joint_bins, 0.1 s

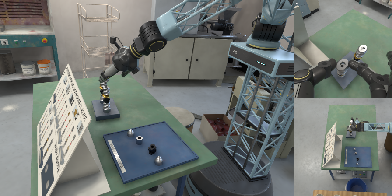R joints -51 60 -52 95 6 16 150, 897 92 201, 56 -44 -70, -62 -79 0, 26, tips 0 -27 176, 30 105 171, 0 23 179, -30 108 169. Torso joints 631. Camera 948 927 532, -24 -86 -46, -97 24 6

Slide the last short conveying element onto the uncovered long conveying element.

128 129 128 128 128 127 128 18 128 127 128 128 129 127 128 128 128 128 127 128 128
